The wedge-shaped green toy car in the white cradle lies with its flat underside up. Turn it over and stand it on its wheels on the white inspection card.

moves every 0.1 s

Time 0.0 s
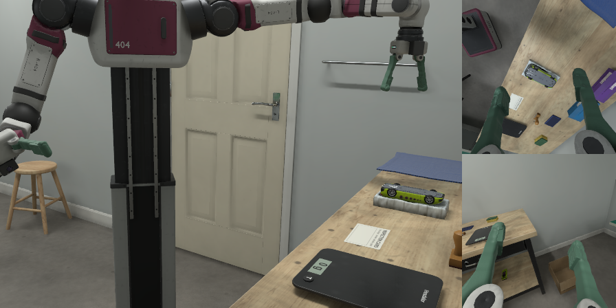C513 R411549429566507425430542442100e367545529 L619524554500600500597500523100e562468579

hold
R500503500 L500502500
R500509500e500509500 L500509500e500509500
R500517500e500518500 L500518500e500517500
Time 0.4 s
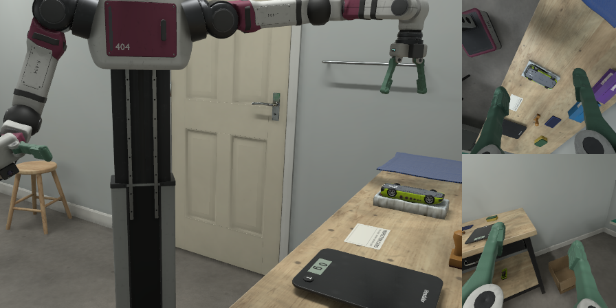C513 R411551429566507425430542442100e367546529 L619526554500600500597500523100e562469579

R500523500e501522500 L500524500e500522500
R500525500e502521500 L500524499e500523500
R500522500e501520500 L500521500e500521500
R500519500e500520500 L500519500e500519500
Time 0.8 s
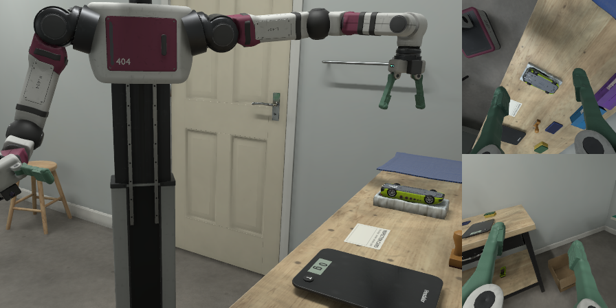C513 R411563429566507425430542442100e368556529 L619537554500600500597500523100e562479579

R499517500e499520499 L500517501e500518500
R499512500e497517499 L499512500e500514499
hold
L500500500
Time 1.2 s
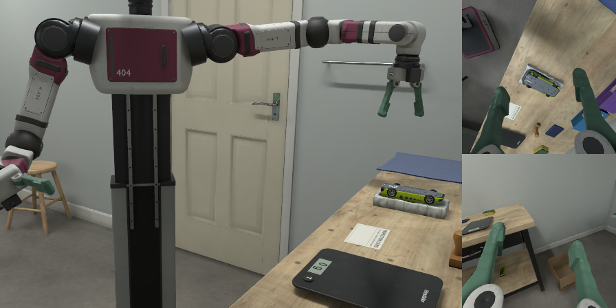C513 R411567429566507425430542442100e367563529 L619541554500600500597500523100e562485579

hold
hold
hold
L501507498503503498500
L503514496506506495500
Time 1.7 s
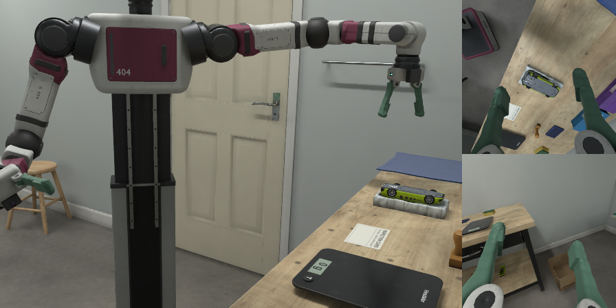C513 R411567429566507425430542442100e367562529 L619542554501600502598498521100e562486579

L505517494508509492500
L506515494508512490500
L507511494508513490500
L507507494508513490500
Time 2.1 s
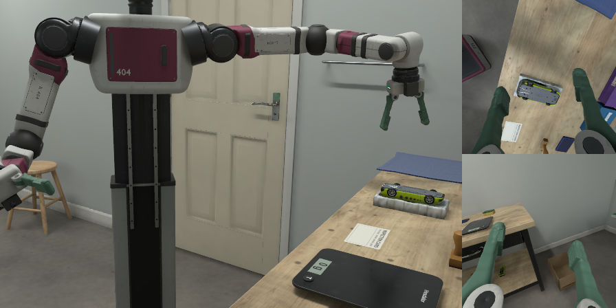C513 R411567429566507425430542442100e367562529 L622549551516598513599484503100e562491580

L506504495507514490500
L506503496507515491500
L505502496507515492500
L504502496507515493500
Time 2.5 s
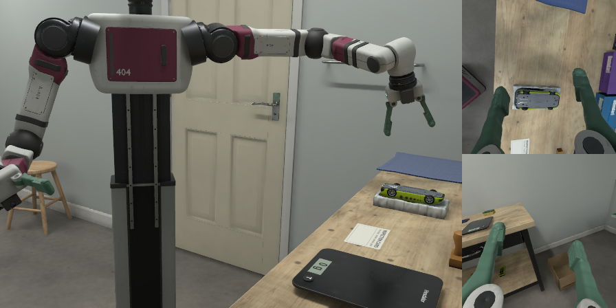C513 R410567429566507425430542442100e367562529 L625550549533593518593471479100e562493582

L503503497507516494500
L502504496507516495500
L502505495506517495500
L501508495506517496500
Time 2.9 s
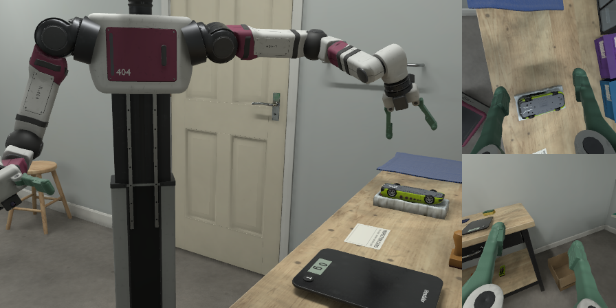C513 R411567429566507425430542442100e367562529 L626552547545587518582467453100e561494584

L500509494505517497500
L499510493505518497500
L498511493505518497500
L497511492504517497500
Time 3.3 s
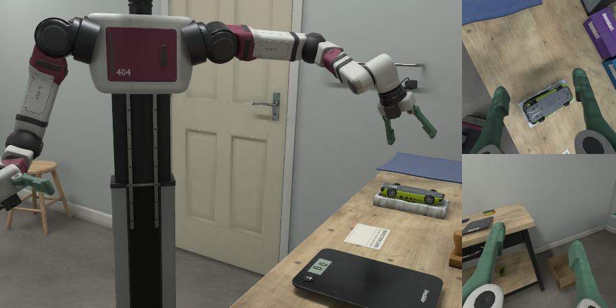C513 R411567429566507425430542442100e367562529 L625556544553584512565469430100e560497587

L496511492504517497500
L496511492504518497500
L496511492505518497500
L495510492505517497500
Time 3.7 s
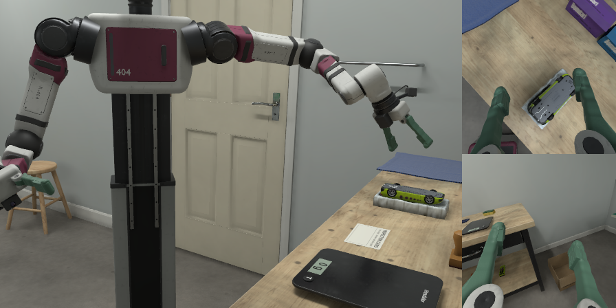C513 R411567429566507425430542442100e367562529 L624561541559581503542472414100e559501590

L495510492504517496500
L494509494505518496500
L494508494505518496500
L493508494505517496500
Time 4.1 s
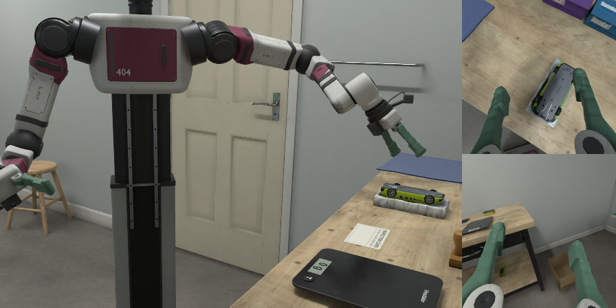C513 R411567429566507425430542442100e367562529 L621565537563577492515478404100e557505594

L493508495505517496500
L492508495505517496500
L492508494505517496500
L491508494505517496500
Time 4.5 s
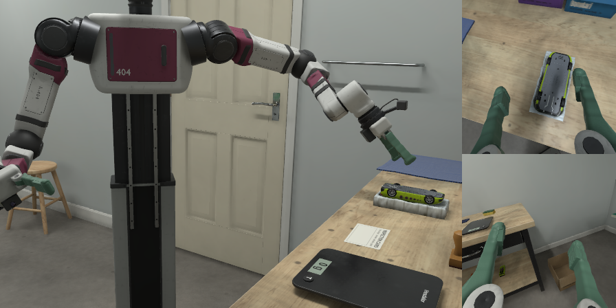C513 R411567429566507425430542442100e367562529 L618569535564574481488486402100e555509597

L490509494505517496500
L489509494505517496500
L489508494504518496500
L489508495504517496500
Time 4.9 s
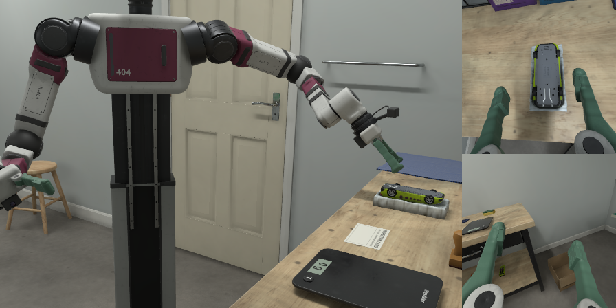C513 R411567429566507425430542442100e367562529 L613572532562572470462495408100e552513601

L491506497503513497500
L494504498502510498500
L497502499
hold
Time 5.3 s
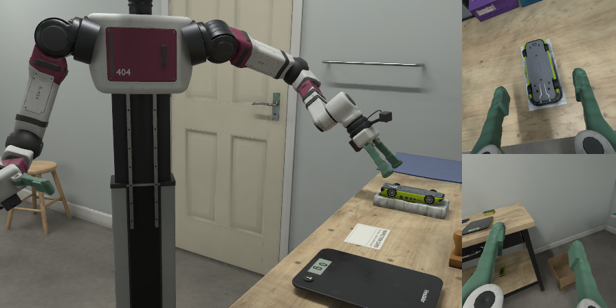C513 R411567429566507425430542442100e367562529 L610574531560571463448500415100e551514603

L499500499500500500500
hold
L502501499500500500488
L510509496
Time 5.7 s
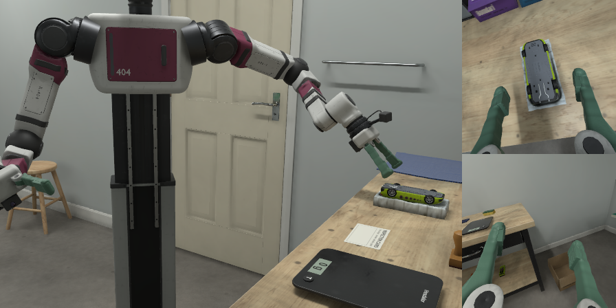C513 R410567429566507425430542442100e367562529 L610575531560571463448500415100e551515603

L518518491
L523525486
R501500499 L523527485
L515519489500500499460
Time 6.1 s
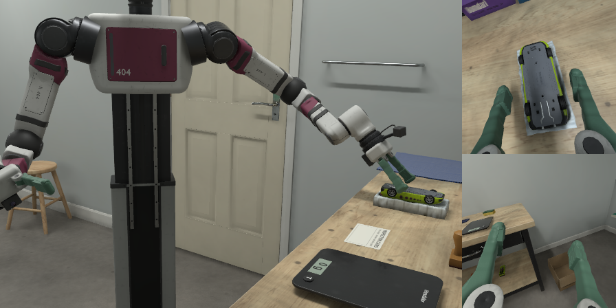C513 R411567429566507425430542442100e367562529 L620585526559571463448499415088e548531592

L506509495500500499460
L501502500500500500460
L500499501500500500460
L500499501500500500460
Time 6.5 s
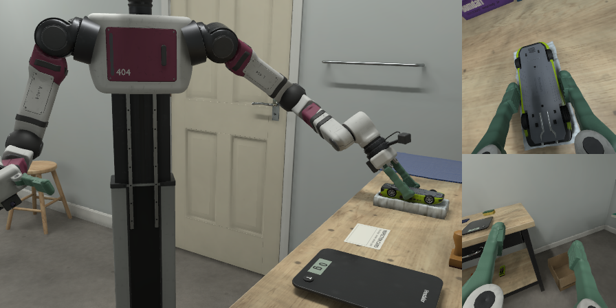C513 R410567429566507425430542442100e367562529 L621587525560571463447500415062e548534589

L500500499500500500490
L500500499500500500490
L500500500500500500490
R502500500500499502500 L500495500
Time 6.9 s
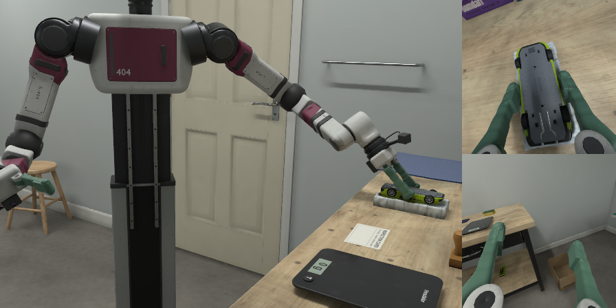C513 R411567429566507425430542442100e367562529 L621587524560571463447500415061e548533589

R505501499500497504500 L501487500
R509503498501495507500 L500476497
R512504498501493510500 L497467493499499500500
R514504498501492511500 L492465483498499502500
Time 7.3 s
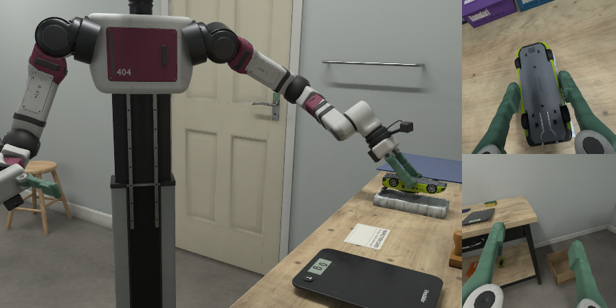C513 R415568428570515430430535438100e366561525 L621577523560571463448499415060e551526592

R516504497501491511500 L486468471496500505500
R518504497501491511500 L480474462495500508500
R520503498501491511500 L476480459495499510500
R521501498500491511500 L472485459496499512500
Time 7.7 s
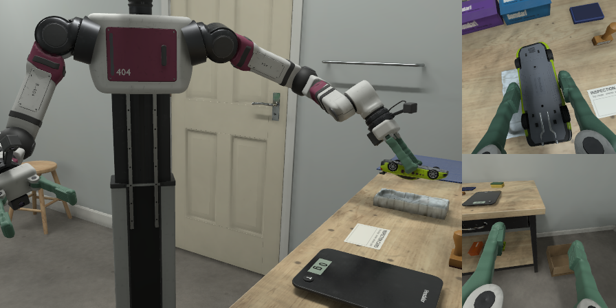C513 R423570427575527440434524429100e367559518 L613566508552575459450488414060e556521586

R522499498499491510500 L468490460496500513500
R524496499499490510500 L465492461495500515500
R526493500498490510500 L464494463495500516500
R528491500497490509500 L463495463496500516500
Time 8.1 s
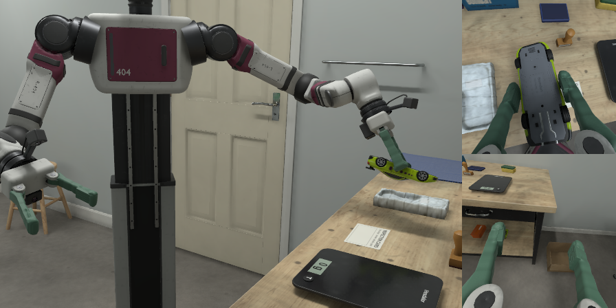C513 R432569426577537448440514421100e372557510 L600563492538581454454473415060e556526573

R530489499496490509500 L463496463496500516500
R532487500496489508500 L462495464497501517500
R532485501495489507500 L462495465498501517500
R533484502494490507500 L461495465498500517500
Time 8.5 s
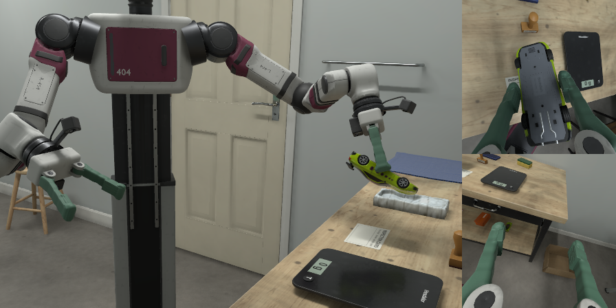C513 R448563426580545459454500411100e380554501 L581561474513586450464457417060e553531558

R534482502494490507500 L460495466499499518500
R534481503493489506500 L460495467499500518500
R534481504493489506500 L460495467500500517500
R535482505493490506500 L460495469502500517500
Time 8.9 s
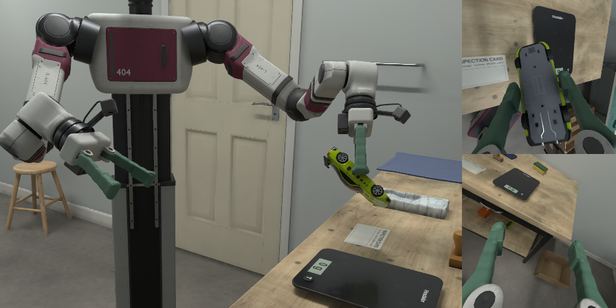C513 R464555428581549467470486406100e391549494 L564559459490586449477449417060e547534541

R535481505493491505500 L459494470502500518500
R534481506493490505500 L458494471503500517500
R533480507493490505500 L457494473504501517500
R533480508493491505500 L456493474504501517500
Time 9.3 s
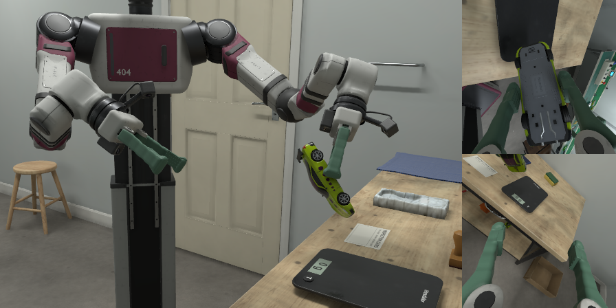C513 R479547430581552473485474405100e403543489 L545557446467582454491449415060e539531525

R533480509493491506500 L455492474504500517500
R532480509493491506500 L455491475504500516500
R532479510493491505500 L455491476505500516500
R528481510493492504500 L460491480504499514500
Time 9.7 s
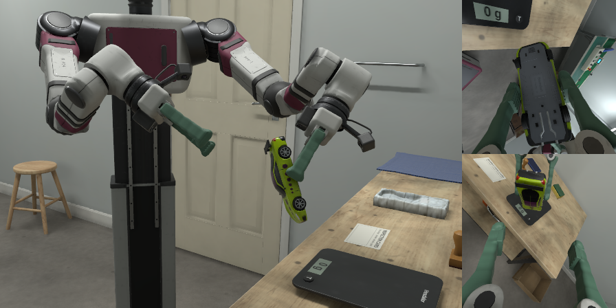C513 R494538434580556479501463407100e414534485 L525554434447574460503454411060e530526512

R521486508494494504500 L469492485503499511500
R512491506497496503500 L480495491502500507500
R505495504 L492497497
hold
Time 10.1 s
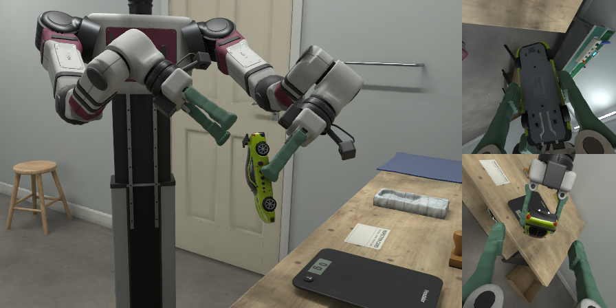C513 R500534436578559481509458410100e419529484 L516552429439569462508458410060e526523507

hold
L500500501
R506504498500500499488
R517513495
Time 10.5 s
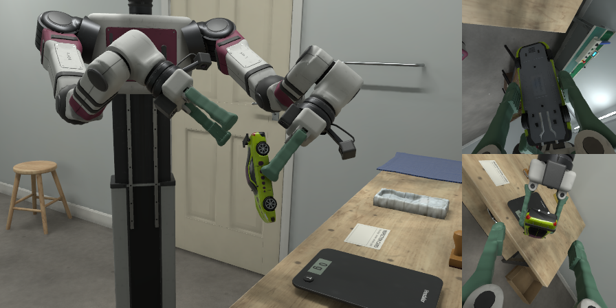C513 R501534436579558481509458410100e419529484 L516552429439570462508458410060e526523507

R525519493500500499500
R530521492500500499500
R525518494500500499460
R513510497499500500460
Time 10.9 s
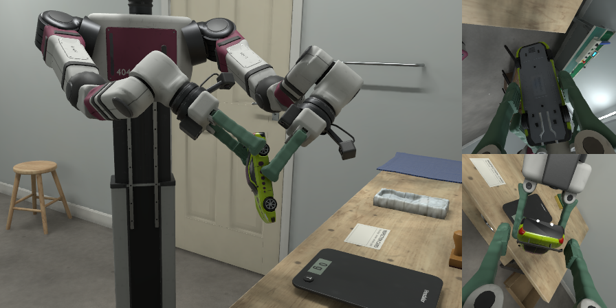C513 R513543433580558482509459409083e426521484 L516552429439570462508458410060e526523507

R504503499499501500460
R500500500500501499460
R499499501500500500460
R499499500499500500490
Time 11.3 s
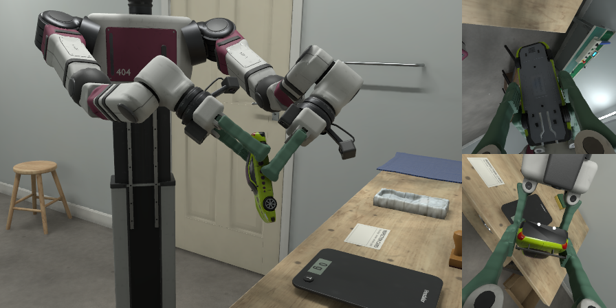C513 R514544433580557481509459409063e427520484 L516552429439569462508458410060e526523507

R500500500499500500490
R500500500500500500490
hold
hold
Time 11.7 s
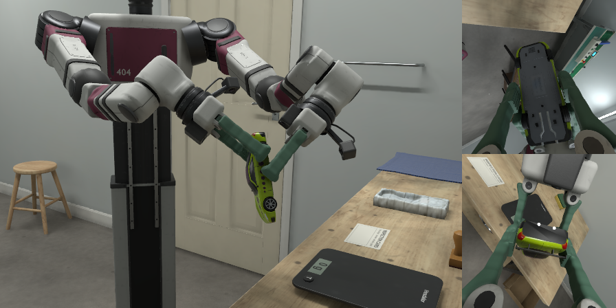C513 R514544433580557481509459409063e427521484 L516552429439569462508458410060e526523507

hold
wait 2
L500500501500500500517
hold
hold
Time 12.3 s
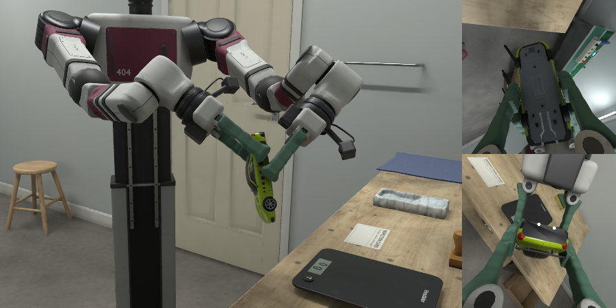C513 R514544433580557481509459409063e427521484 L516552429439569462508458410060e526523507

hold
hold
hold
hold
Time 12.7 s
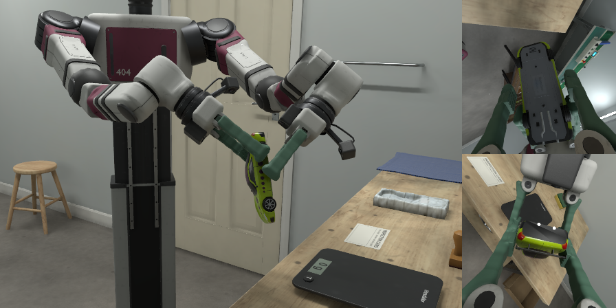C513 R514544433580557481508458409063e427521484 L516552429439569462508458410077e526523507

hold
L506491504500500500511
L517477512500499499500
L524467518500499497500
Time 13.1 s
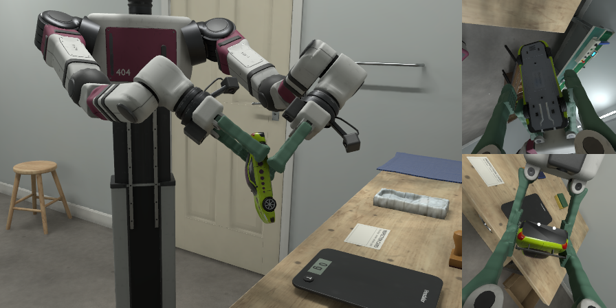C513 R514544432580557481509458409063e427521484 L519547431440570462509458410077e529523509

L524464520500498495500
L522462520501497493500
L520462520501497493500
R499499500509507497500 L514471514507489500511
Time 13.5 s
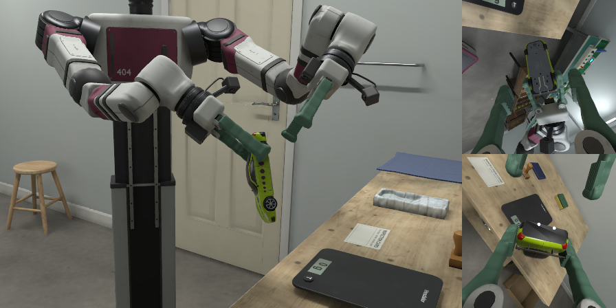C513 R514544433580557481509458409063e427521484 L529531440449576460509458410088e538518514

R499500500526519493500 L506486506517474511500
R500500500537527491500 L501496501523465518500
R500500499540529491500 L500500500525462521500
R500499500540529490500 L500500500526461521500
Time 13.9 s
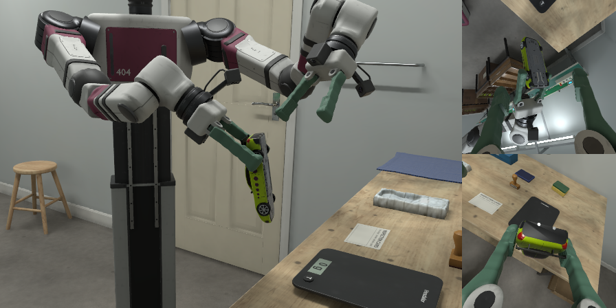C513 R514544433580558481472507404063e427520484 L531528442450577460557494418099e540516515

R500499500540529490500 L499500500526461521500
R499499501540529490500 L499499501525461520500
R499499501541530490500 L499500501525460520500
R499499500541529490500 L499500500525461520500
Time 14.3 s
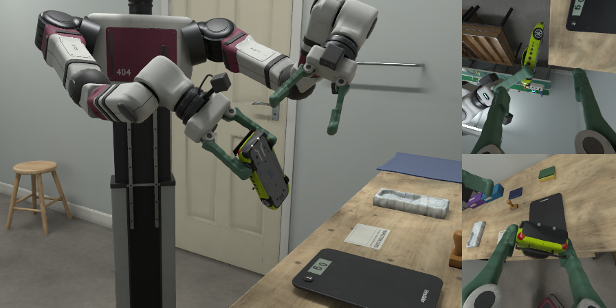C513 R514544433580557481442563448063e427521484 L531528442451577460587540471099e540517515

R500499500540529490500 L499500500525461521500
R500500500540529490500 L500499500525461521500
R500500501541529490500 L500499501525461521500
R499499501541529490500 L500499501526461521500
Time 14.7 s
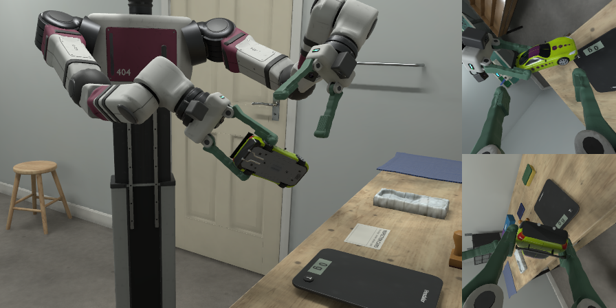C513 R514544433580557481447582522063e427521484 L531527442450577459565564541099e540516515

R499499500540529491500 L500500501526461520500
R499499500541529491500 L499500500525461520500
R500499500541529490500 L499500500525461520500
R500499501531523492500 L499500500519470516500
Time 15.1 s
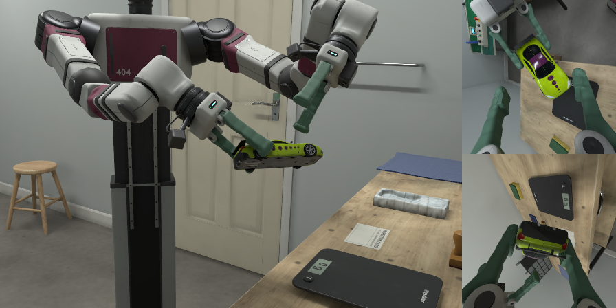C513 R514544432580557481482553583063e427520484 L531528442451577460506549587099e540516515

R500499501515511496500 L500499501509486508500
L500499501
hold
hold
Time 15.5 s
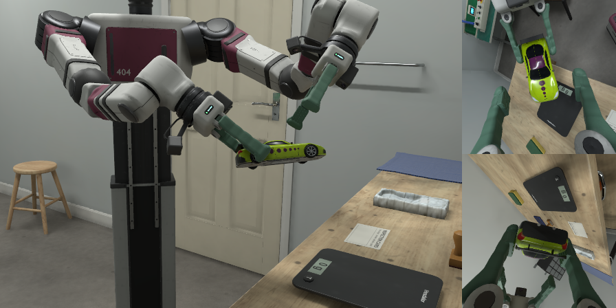C513 R514544433580557481492542591063e427521484 L531527442450577460492542590099e540516515

hold
hold
R499499501 L499500501
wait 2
R499499500
hold
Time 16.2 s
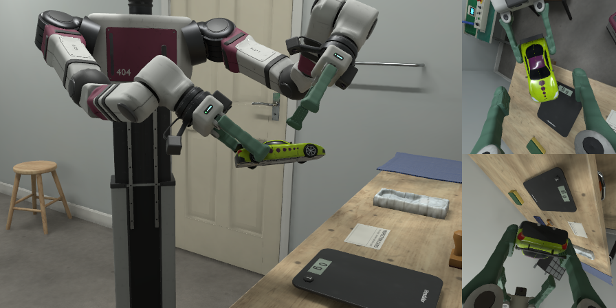C513 R514544433580557481492542591063e427521484 L531528442450577460492542590099e540516515

L498501499500499500489
L493511495
L486522490
L481529485
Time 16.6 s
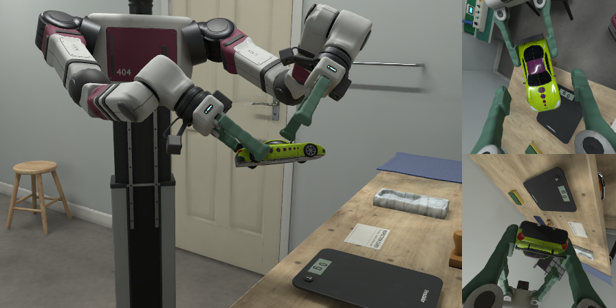C513 R514544433580557481492542590063e426521484 L527534439450577460491542590093e537520514

L480531483500500500460
L485522489500500500460
L493510496500499500460
L499503500500499500460
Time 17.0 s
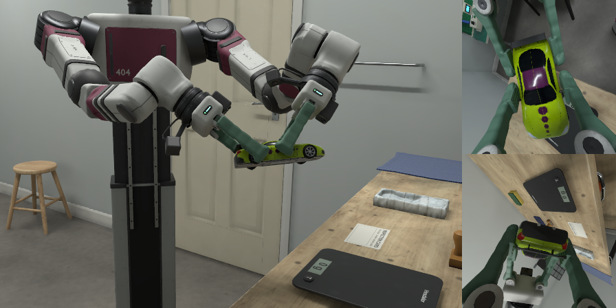C513 R514544432580558481491541591063e426521484 L521542434450577460491542590062e530524511

L500500501500500500460
L500499501500500500490
L499500500500500500490
L499501500500500500490
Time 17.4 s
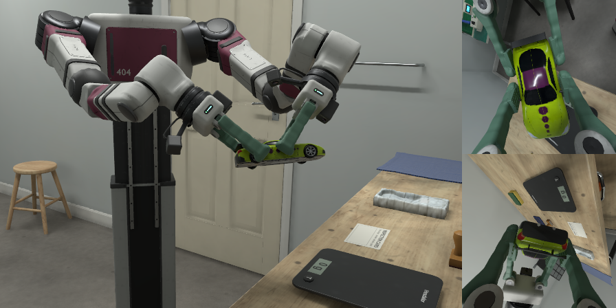C513 R514544433579558481491542591063e427521484 L522542434450576459491542590061e530524511

hold
hold
hold
hold
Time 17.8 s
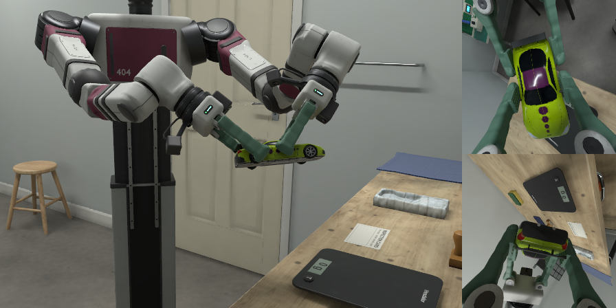C513 R514544433579558481491542591063e427521484 L522542434450576459491542590061e530524511

hold
hold
R500498500500500499525
hold
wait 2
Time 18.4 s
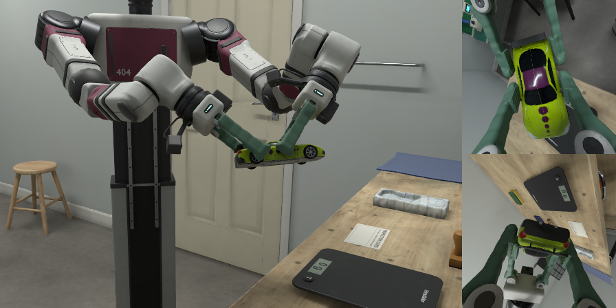C513 R514543433580557481492542590071e427521484 L522543434450576460491542590061e530524511

hold
hold
hold
hold
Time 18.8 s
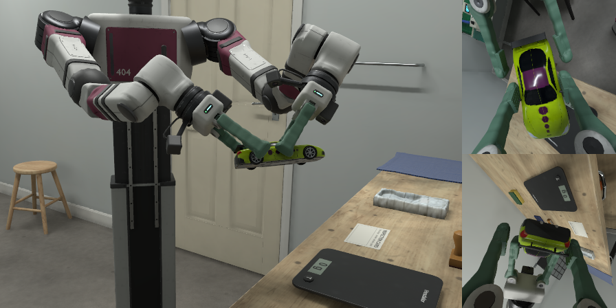C513 R514543433580557481492542590088e427521484 L522543434450576460491542590061e530525511

R491494503500500500512 L504501503501498500500
R477484506 L513506507502495501500
R465476509 L523511512503492503500
R460472511 L532515518505488505500
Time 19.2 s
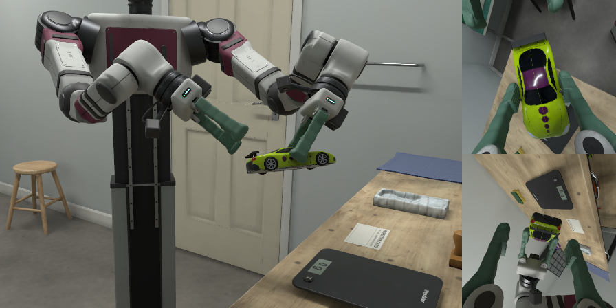C513 R503536435580557480492542590089e421528485 L529546438451577458481537591061e533526514

R469478509 L538518522506485506500
R486490505 L540520524506484506500
R498498502 L539521524506485506500
L538522524506485505500
